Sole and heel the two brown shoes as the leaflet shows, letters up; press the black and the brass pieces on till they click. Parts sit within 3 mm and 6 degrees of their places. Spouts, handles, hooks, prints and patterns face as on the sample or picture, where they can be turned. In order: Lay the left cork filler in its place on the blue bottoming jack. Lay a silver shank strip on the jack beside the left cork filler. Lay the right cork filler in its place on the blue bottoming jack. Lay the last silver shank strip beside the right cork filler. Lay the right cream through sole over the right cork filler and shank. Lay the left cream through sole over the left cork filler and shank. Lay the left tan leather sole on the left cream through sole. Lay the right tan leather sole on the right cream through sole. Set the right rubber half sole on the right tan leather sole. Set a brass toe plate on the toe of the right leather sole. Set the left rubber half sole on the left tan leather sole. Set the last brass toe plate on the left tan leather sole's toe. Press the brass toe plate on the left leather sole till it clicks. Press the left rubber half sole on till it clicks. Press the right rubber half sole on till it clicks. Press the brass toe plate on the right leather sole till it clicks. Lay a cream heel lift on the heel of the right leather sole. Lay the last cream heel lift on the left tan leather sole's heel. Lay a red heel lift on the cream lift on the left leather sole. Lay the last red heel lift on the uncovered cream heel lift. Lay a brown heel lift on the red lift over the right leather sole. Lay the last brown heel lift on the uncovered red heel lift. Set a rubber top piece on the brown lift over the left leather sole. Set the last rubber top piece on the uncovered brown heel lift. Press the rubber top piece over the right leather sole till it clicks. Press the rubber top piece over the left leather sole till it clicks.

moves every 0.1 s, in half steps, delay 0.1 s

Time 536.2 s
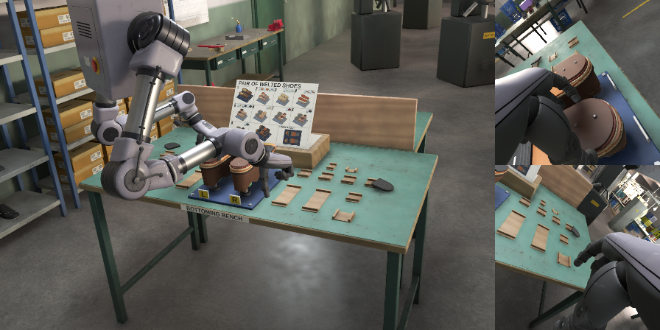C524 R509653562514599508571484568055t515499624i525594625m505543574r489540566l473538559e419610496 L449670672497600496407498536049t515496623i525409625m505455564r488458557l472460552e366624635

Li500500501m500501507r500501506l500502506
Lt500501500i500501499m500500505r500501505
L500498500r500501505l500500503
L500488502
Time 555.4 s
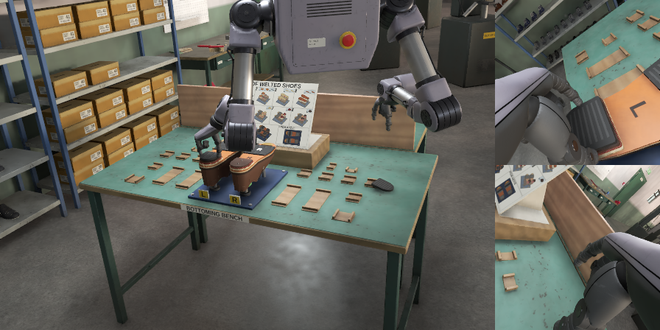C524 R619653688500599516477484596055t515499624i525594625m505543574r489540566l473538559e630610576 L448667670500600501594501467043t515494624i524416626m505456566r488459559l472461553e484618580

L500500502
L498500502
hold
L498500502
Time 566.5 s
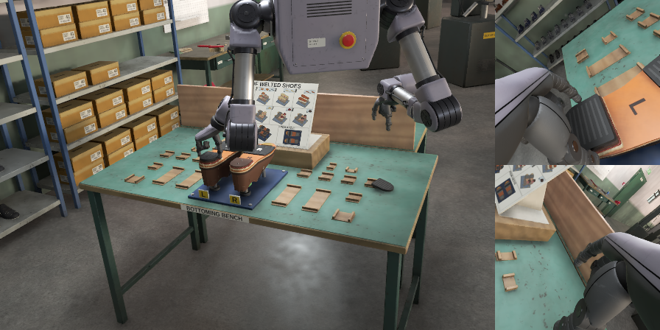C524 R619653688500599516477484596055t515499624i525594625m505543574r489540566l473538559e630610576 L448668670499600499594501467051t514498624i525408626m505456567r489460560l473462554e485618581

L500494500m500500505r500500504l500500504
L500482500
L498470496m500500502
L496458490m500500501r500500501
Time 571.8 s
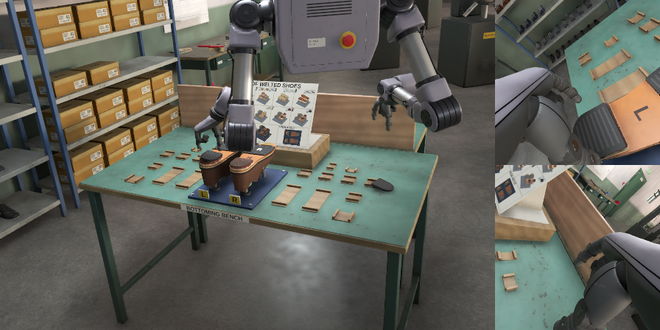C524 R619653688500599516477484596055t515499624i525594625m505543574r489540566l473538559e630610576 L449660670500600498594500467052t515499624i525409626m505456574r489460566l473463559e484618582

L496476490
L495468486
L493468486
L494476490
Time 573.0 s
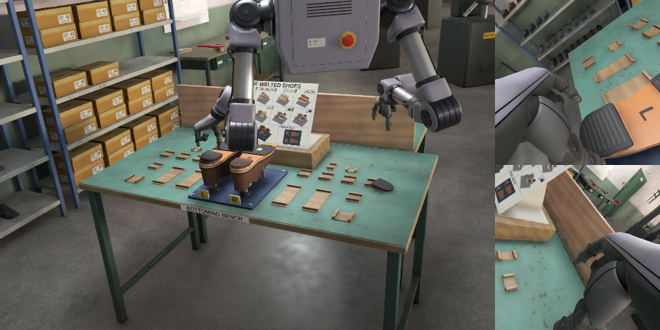C524 R619653688500599516477484596055t515499624i525594625m505543574r489540566l473538559e630610576 L449658668496600502594505467052t515499624i525409626m505456574r489460566l473463559e485617578

L506542504506500504500
L502532504
L500522502
L498512502
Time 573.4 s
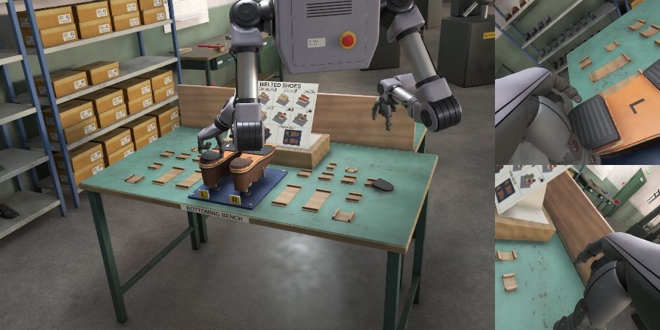C524 R619652688500599516477484596055t515499624i525594625m505543574r489540566l473538559e630610576 L450667669493600505594508467052t515499624i525409626m505456574r489460566l473463559e490617577

hold
L500500500
Lt500499500i500501500
Lt500495500i500504500
hold
Lt500496500i500505500
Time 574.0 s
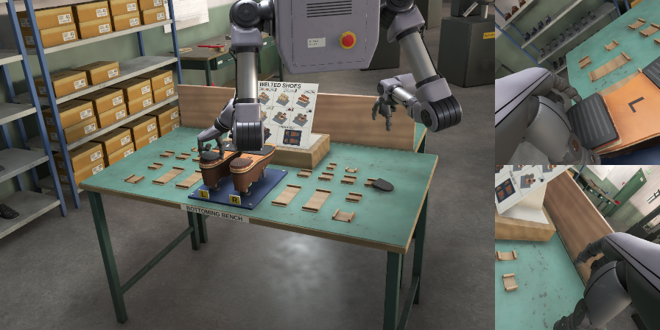C524 R619653688500599516477484596055t515499624i525594625m505543574r489540566l473538559e630610576 L450668669493600505594508467050t515498624i524410626m505456574r489460566l473463559e490617577

Lt500496500i500505500
Lt500496500
Lt499500500i500501500
Lt500496500i500505500m500500499r500500499l500500499
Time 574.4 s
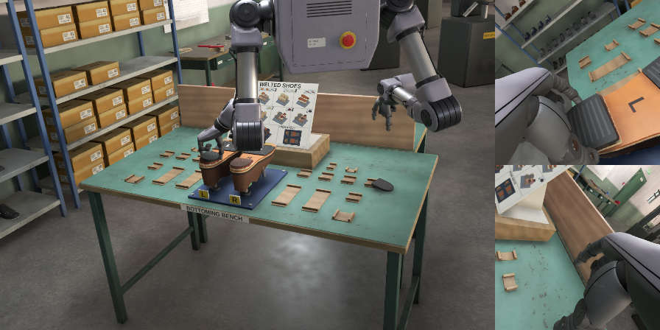C524 R619653688500599516477484596055t515499624i525594625m505543574r489540566l473538559e630610576 L450668669493600505594508467044t515494624i524414626m505456574r489460566l473463559e490617577

Lt501494500i500506500m500500497r500500497l500500497
L500496500t501493500
L500492500t501493500i500506500m500500497r500500497
L500488500m500500497r500500497l500500498
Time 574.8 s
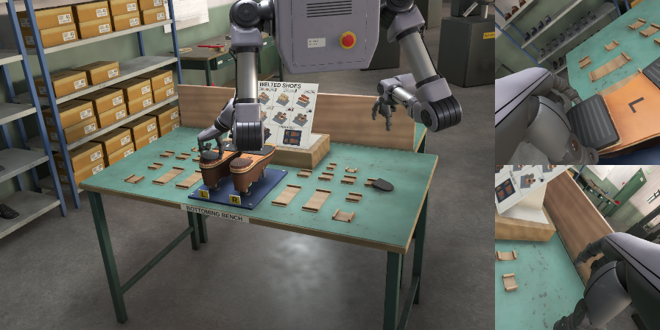C524 R619653688500599516477484596055t515499624i525594625m505543574r489540566l473538559e630610576 L450667669493600505594508467043t515494624i524415626m505456572r489460563l473463557e490617577

L500486500m500500497l500500498
L500480500m500500497r500500497l500500498
L500474500
L500472500m500500497r500499498l500499499
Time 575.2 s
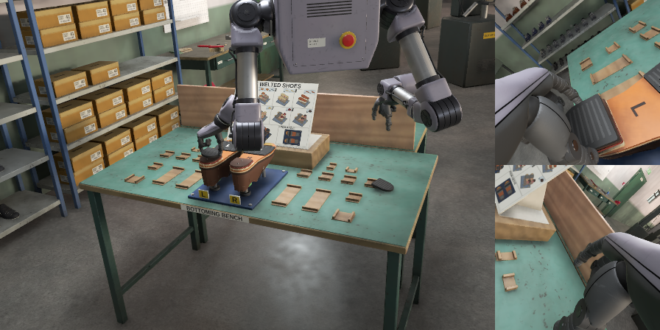C524 R619653688500599516477484596055t515499624i525594625m505543574r489540566l473538559e630610576 L450663669493600505594508467043t515494624i524415626m505456568r489460560l473463555e490617577

L500472500
L500476500
L500482500r500499499l500499499
L500488500
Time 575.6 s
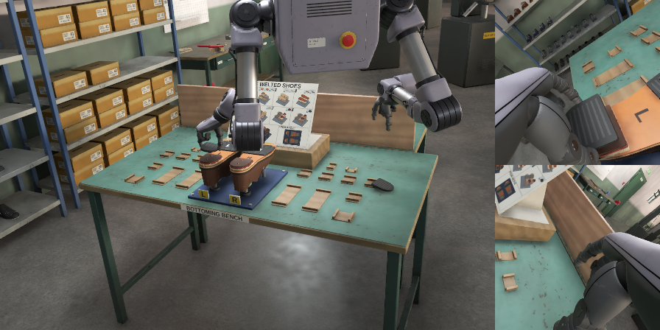C524 R619653688500599516477484596055t515499624i525594625m505543574r489540566l473538559e630610576 L450658669493600505594508467043t515494624i524415626m505456566r488459559l473462554e490617577

hold
hold
hold
L494504502498502494500
L490508504499502488500
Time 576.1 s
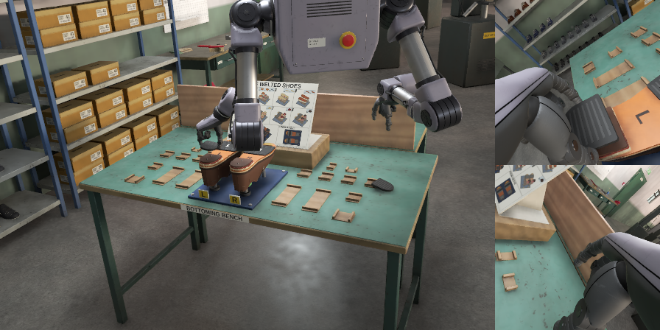C524 R619653688500599516477484596055t515499624i525594625m505543574r489540566l473538559e630610576 L450657669493600505594508467043t515494624i524415626m505456566r488458558l473461553e489617577

L486518505499502486500
L490530504499502486500
L494532502498500490500
L498526500
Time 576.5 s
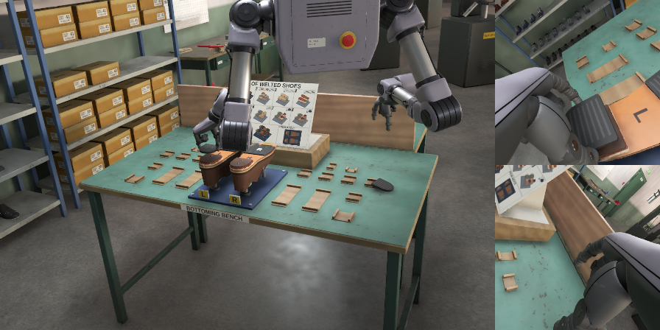C524 R619653688500599516477484596055t515499624i525594625m505543574r489540566l473538559e630609576 L448661669503600504594499465043t515494624i524415626m505456566r488458558l473461553e479616577

L500516500
hold
hold
hold
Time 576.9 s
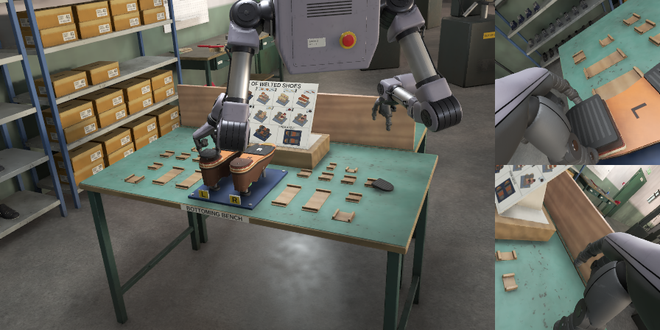C524 R619653688500599516477484596055t515499624i525594625m505543574r489540566l473538559e630610576 L448665669505600504594497465043t515494624i524415626m505456566r488458558l473461553e479616577

L502506502500502500500
L502512502
L500514502498502500500
L500512500
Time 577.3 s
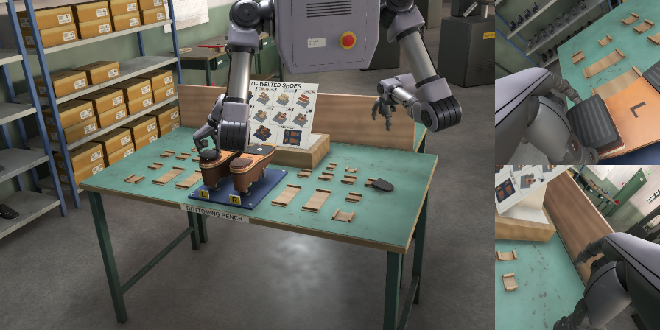C524 R619653688500599516477484596055t515499624i525594625m505543574r489540566l473538559e630610576 L448666670505600504593497464043t515494624i524415626m505456566r488458558l473461553e479616577

hold
hold
L502500500
L502500502
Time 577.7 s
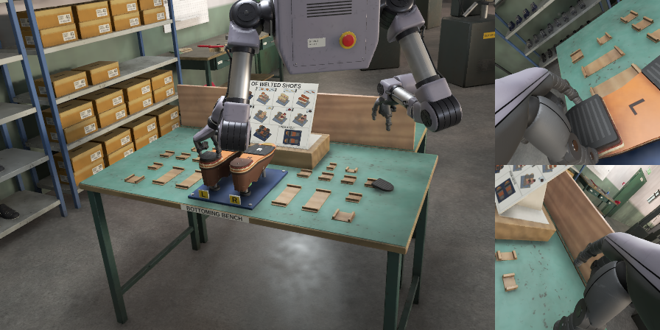C524 R619653688500599516477484596055t515499624i525594625m505543574r489540566l473538559e630610576 L448668670505600503593497464043t515494624i524415626m505456566r488458558l473461553e480616578

L500500502
L498500502
hold
L498500500
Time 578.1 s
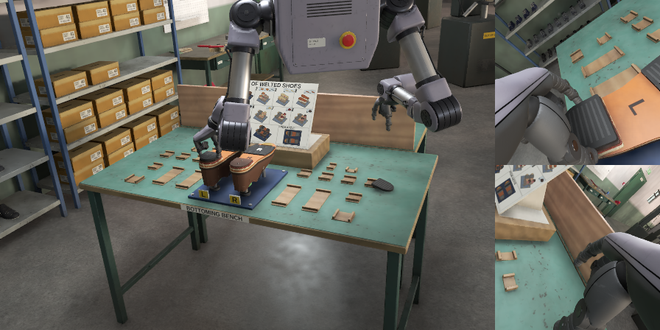C524 R619653688500599516477484596055t515499624i525594625m505543574r489540566l473538559e630610576 L448668670505600503593497464043t514493624i524415626m505456566r488458558l473461553e479616578

hold
L498500498
L500500498
L502500498
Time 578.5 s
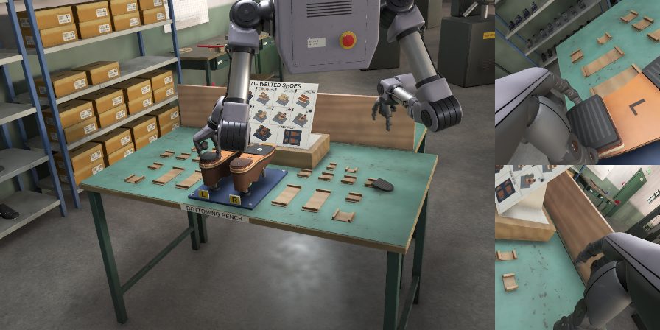C524 R619653688500599516477484596055t515499624i525594625m505543574r489540566l473538559e630610576 L448668670505600503593497464043t515494624i524415626m505456566r488458558l473461553e479616578

hold
L502500500
hold
L500500502
hold
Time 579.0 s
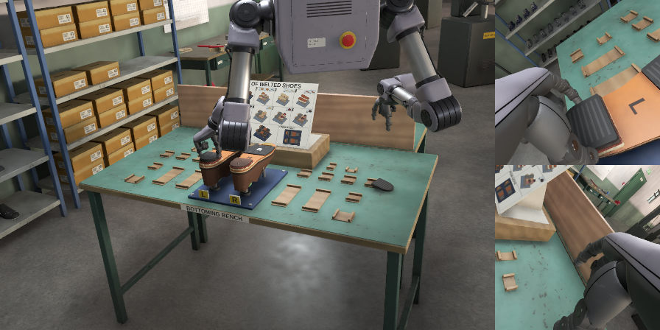C524 R619653688500599516477484596055t515499624i525594625m505543574r489540566l473538559e630610576 L448668669505600503593497464043t515493624i524414626m505456566r488458558l473461553e480616578

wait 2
Lt501497500i500503500
Lt500501500i500501500
Li500499500
Lt500501500
Lt500501500i500499500
Lt500501500i500498500
Lt500504500i500496500
Li500496500m500500501r500500501l500500501
L500502500i500497500m500500504r500501504l500501503
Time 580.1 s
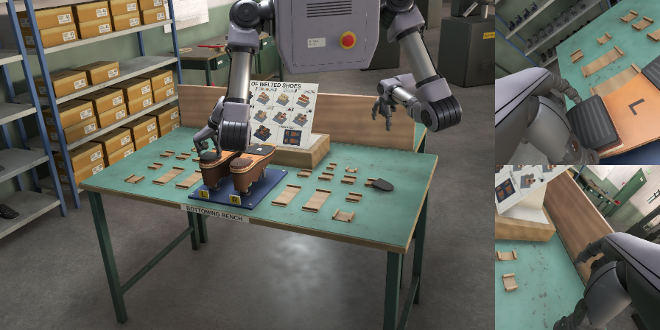C524 R619653688500599516477484596055t515499624i525594625m505543574r489540566l473538559e630610576 L448668670505600503593497464047t515496624i524411626m505456566r488458558l473461553e480616578

Lm500500506r500501505l500501504
L500494500i500499500m500500506r500501505l500501504
L500482498m500500504r500501504l500501503
L498470494m500500503l500500502
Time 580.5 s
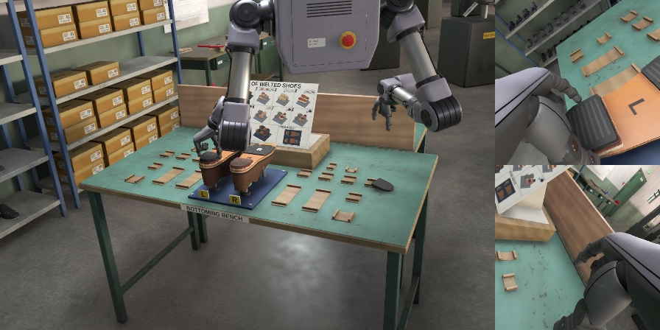C524 R619653688500599516477484596055t515499624i525594625m505543574r489540566l473538559e630610576 L448668670505600503593497464052t514499624i525409626m505456571r489459563l473462557e480616578

L494458490r500500502l500500502
L493454486l500500501
L493458486
L494472490
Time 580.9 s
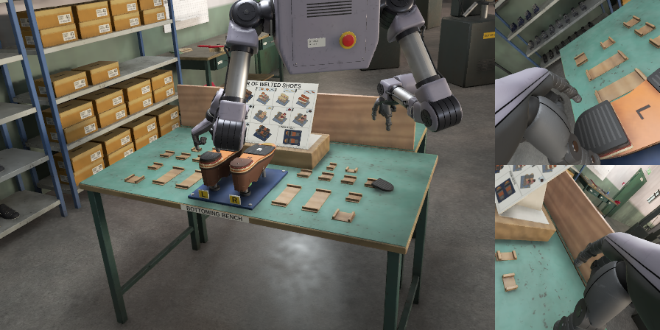C524 R619653688500599516477484596055t515499624i525594625m505543574r489540566l473538559e630609576 L447659668505600503593497464052t514499624i525408626m505456574r489460566l473462559e475614575

L498488496
hold
hold
L500500500
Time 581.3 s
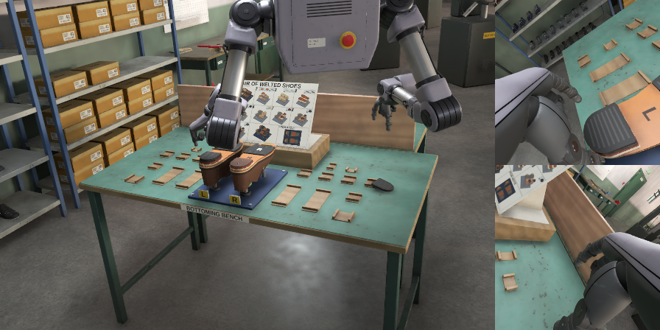C524 R619653688500599516477484596055t515499624i525594625m505543574r489540566l473538559e630610576 L446656666505600503593497464052t514499624i525408626m505456574r489460566l473462559e472612574

R500504498500494500500t500505500i500496500 L504500502500504502500
R498510494500486500500t500506500i499494500 L510498504500514502500
R499518488500474500500t500506500 L520498509502524504500
R497526484498464500500t500504500i500496500 L524498511502534506500
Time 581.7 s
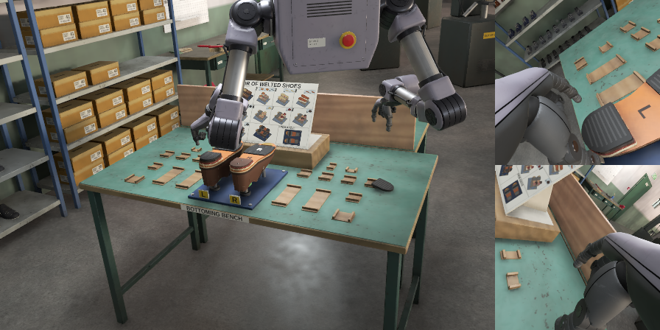C524 R619654687499599516470484594048t515503624i524590625m505543574r489540566l473538559e633608576 L448655667504600502591498458052t514499624i525408626m505456574r489460566l473462559e473612573

R499534478498452500500t500511500i499490500m500500498r500500498l500500499 L533498515502544506500
R497538476498446502500t500501500i500499500m500501500r500500501l500500501 L539496520502550506500
R495542474498440502500i500501500r500500501 L541496520504554506500
R495542474498438500500m500500501l500500501 L543496522506558506500
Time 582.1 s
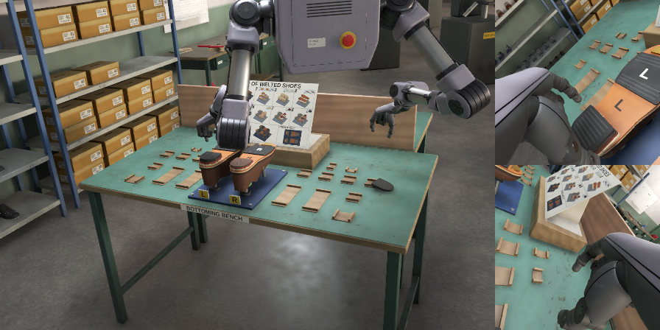C524 R618662682494599513439486578039t515509624i524584626m505544573r489540565l473538559e650601579 L455655671499600503572503430052t514499624i525408626m505456574r489460566l473462559e479612571

R493542474498436500500 L543496520506560506500
R493542474496436502500t500496500i500504500 L543496520506558506500
R493542476496438502500t500494500i501506500 L541494520508556504500
R493542476498438500500 L541494520508558504500
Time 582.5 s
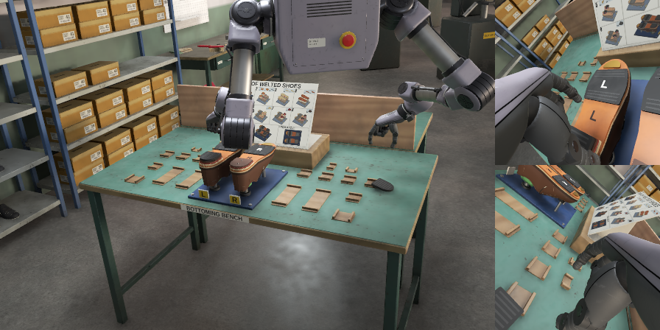C524 R617671676489599507410487542046t515504624i524589626m505544574r489540566l473538560e659599588 L464654675496600508535509407052t514499624i525408626m505456574r489460566l473462559e482611568

R491542474498438500500 L535496518506554504500
R493542474498438498500 L533496517506548502500
R491542476498438498500 L529496515506538500500
R489544473496438498500 L520498509504530500500
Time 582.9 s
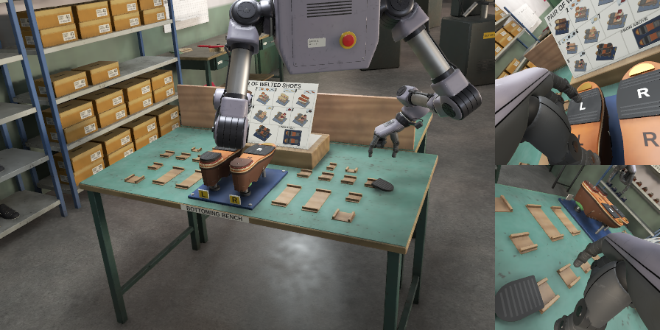C524 R615681669488599501401488492052t515500624i525592626m505543574r489540566l473538560e649611598 L473653680497599515495515401052t514499624i525408626m505456574r489460566l473462559e477610568

R493540476496442498500 L514500507502518498500
R493534478498448498500 L506500502500508498500
R495528482498456498500 L502500500
R495522486498468498500
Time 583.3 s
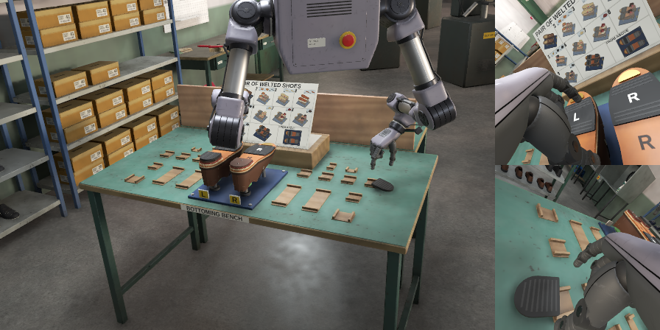C524 R614689664490599496411489456053t515500624i525592626m505543574r489540566l473538560e635619605 L474653680499599516486515402052t514499624i525408626m505456574r489460566l473462559e474610569

R496514492498480498500
hold
hold
R500500500500498500500
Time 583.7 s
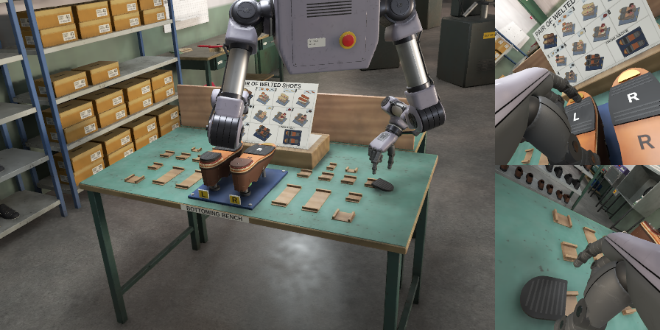C524 R613691663491599494415489448053t515500624i525592626m505543574r489540566l473538560e631621606 L474653680499599516486515402052t514499624i525408626m505456574r489460566l473462559e474610569

hold
hold
R502512496
R504524492
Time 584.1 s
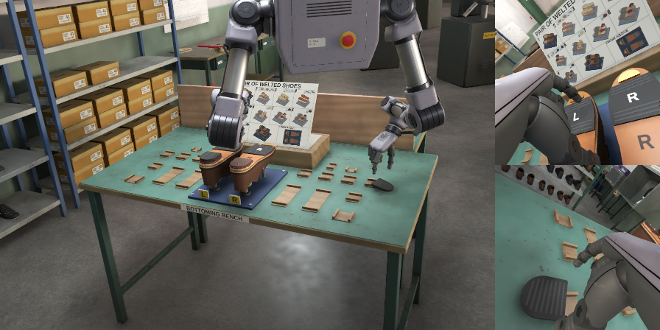C524 R613691663491599494416489447053t515500624i525592626m505543574r489540566l473538560e631621607 L474653680499599516486515402052t514499624i525408626m505456574r489460566l473462559e474610569

R505534488
R507540488
R504542490
R502542492
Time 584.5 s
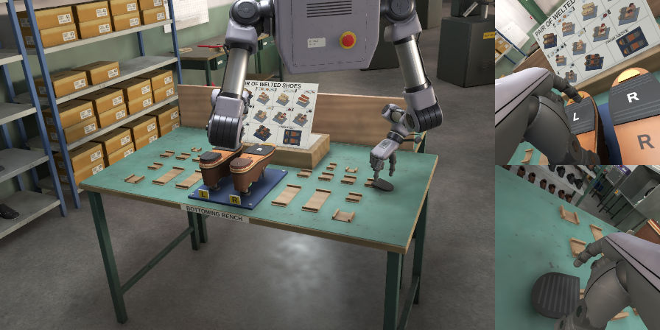C524 R615699661491599494416489447053t515500624i525592626m505543574r489540566l473538560e630621607 L474653680499599516486515402052t514499624i525408626m505456574r489460566l473462559e474610569

R500532494
R498522496
R498512500
hold
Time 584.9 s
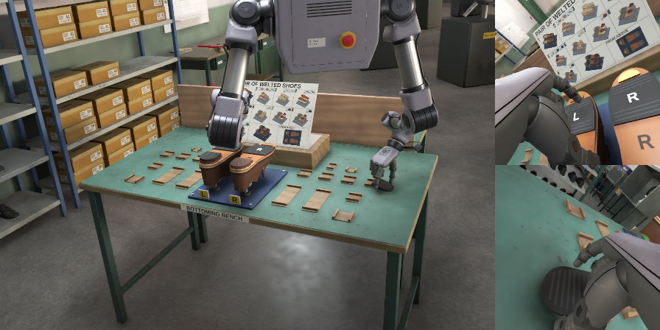C524 R614705659491599494416489447053t515500624i525592626m505543574r489540566l473538560e627622609 L474653680499599516486515402052t514499624i525408626m505456574r489460566l473462559e474610569

hold
Rt500502500i500498500
Rt500506500i499494500
hold
Rt500506500i500494500
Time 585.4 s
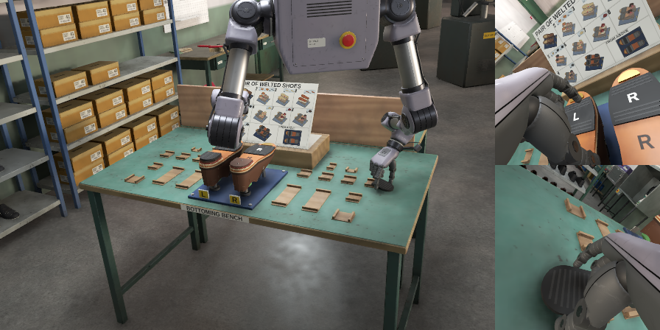C524 R614705660491599494416489447047t515504624i524589626m505543574r489540566l473538560e627622610 L474653680499599516486515402052t514499624i525408626m505456574r489460566l473462559e474610569

Rt500505500i500495500
Rr500500499l500500499
Rt500507500i499493500m500500497r500500497l500500497
R500496500
R500492500t501507500m500500497r500500497
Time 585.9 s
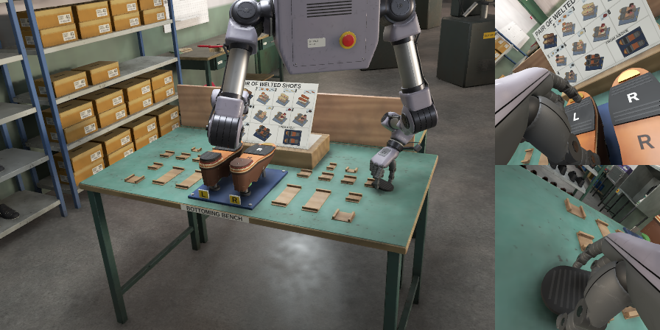C524 R614705660491599494416489447044t515506624i524586625m505544573r489540564l473538558e627622609 L474653680499599516486515402052t514499624i525408626m505456574r489460566l473462559e474610569

R500490500m500500497r500500497l500500498
R500486500m500500497l500500498
R500478500m500500497r500500497l500500498
R500474498
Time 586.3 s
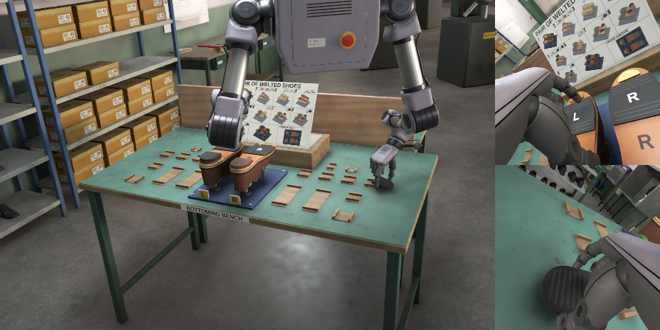C524 R614702660491599494416489447043t515506624i524586625m505544568r489540561l473538555e628622608 L474653680499599516486515402052t514499624i525408626m505456574r489460566l473462559e474610569

R500472498m500500497r500501498l500501498
R500474500
R502478502
R500482500
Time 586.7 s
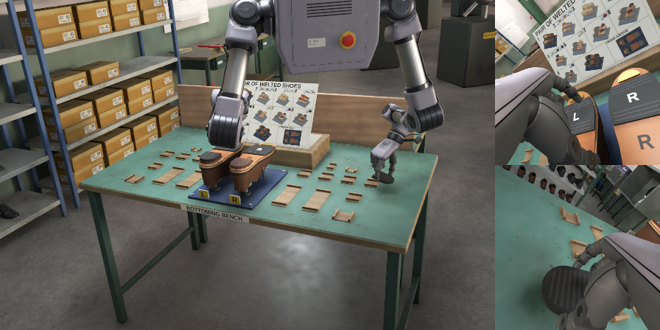C524 R614697660491599494416489447043t515506624i524586625m505544566r488541559l473538554e630621606 L474653680499599516486515402052t514499624i525408626m505456574r489460566l473462559e474610569

R500488500
hold
hold
hold
R500482500
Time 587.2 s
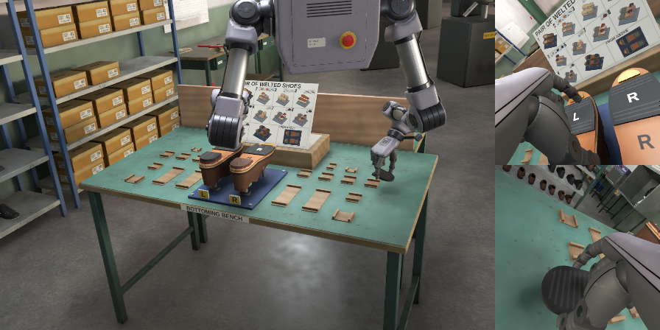C524 R614695660491599494416489447043t515506624i524586625m505544565r488541559l473538553e631620605 L474653680499599516486515402052t514499624i525408626m505456574r489460566l473462559e474610569

R500462504500504500500
R495452516498518498500
R487452529496536496500
R480454543496550496500
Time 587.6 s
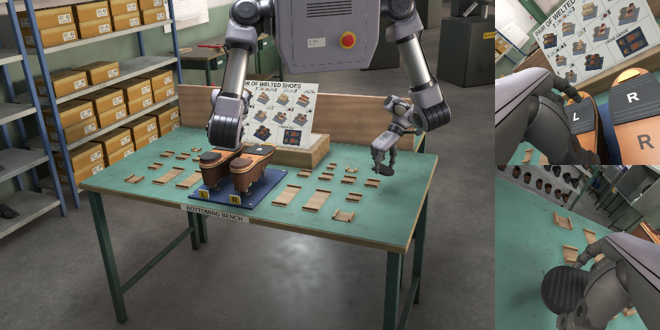C524 R614688661491599494413490452043t515506624i524586625m505544565r488541559l473538553e635619603 L474653680499599516486515402052t514499624i525408626m505456574r489460566l473462559e474610569

R478458551496558496500
R478460555494562496500
R478462555494562496500
R477462557494564496500
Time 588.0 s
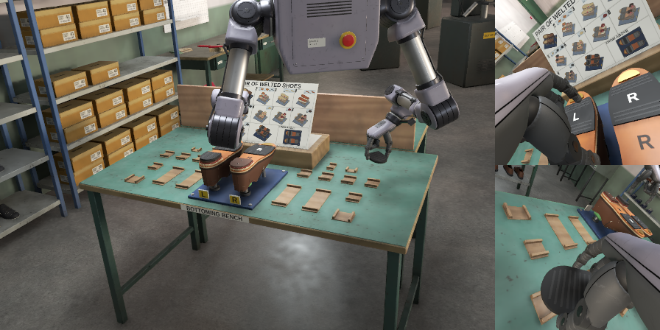C524 R609678673493600494400493497043t515506624i524586625m505544565r488541559l473538553e640616602 L474653680499599516486515402052t514499624i525408626m505456574r489460566l473462559e474610569

R475462557494564496500
R475460557494564498500
R478460555494564498500
R480462555492562498500
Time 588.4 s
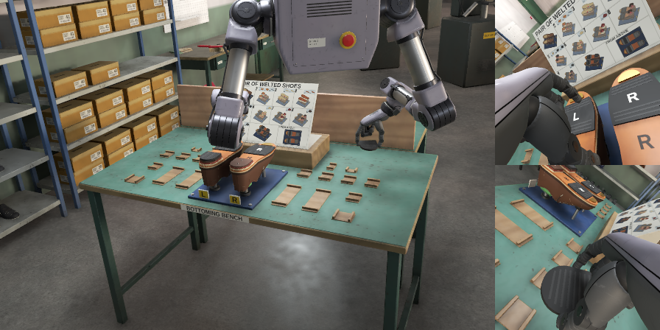C524 R605671684493599492407496537043t515506624i524586625m505544565r488541559l473538553e636618601 L474653680499599516486515402052t514499624i525408626m505456574r489460566l473462559e474610569

R478462555492562500500
R478464551494556500500
R482470541494548500500
R489478532496536502500
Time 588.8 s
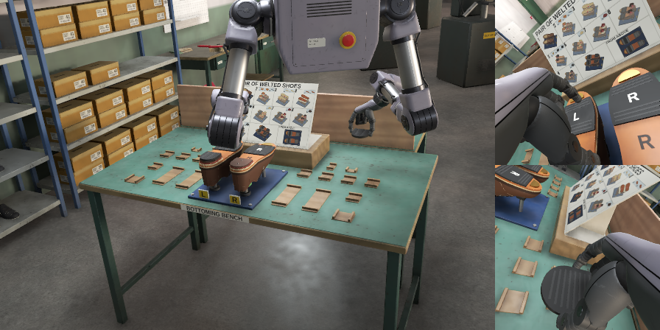C524 R600662695489599490433500574043t515506624i524586625m505544565r488541559l473538553e622622603 L474653680499599516486515402052t514499624i525408626m505456574r489460566l473462559e474610569

R491484522498526500500
R495492512498514500500
hold
hold
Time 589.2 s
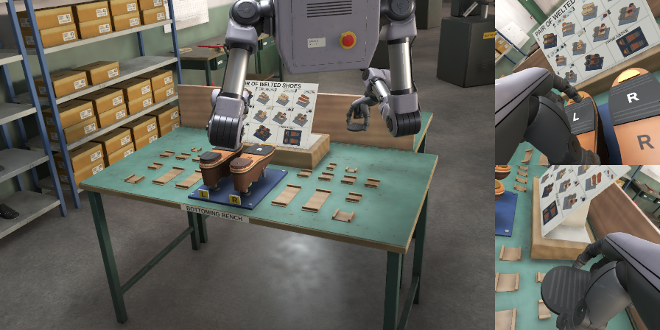C524 R598659700486599490450502587043t515506624i524586625m505544565r488541559l473538553e613624606 L474653680499599516486515402052t514499624i525408626m505456574r489460566l473462559e474610569

hold
hold
hold
R500500498
hold
